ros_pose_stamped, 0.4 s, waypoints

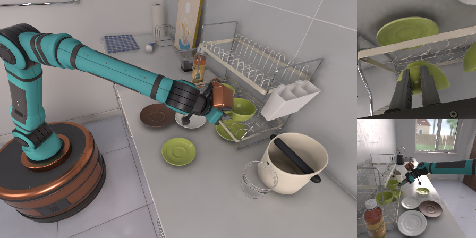R 1032 186 952, 56 58 -59, -72 69 0, 14. Camera 1044 -343 1388, -25 69 -68, 93 37 2
pose: {position: {x: 1.0319, y: 0.1857, z: 0.9520}, orientation: {x: -0.349, y: 0.821, z: 0.176, w: 0.416}}
gripper: {position: 0.0135}

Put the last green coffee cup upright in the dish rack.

pose: {position: {x: 1.0483, y: 0.2009, z: 0.9340}, orientation: {x: -0.347, y: 0.820, z: 0.179, w: 0.418}}
gripper: {position: 0.0000}
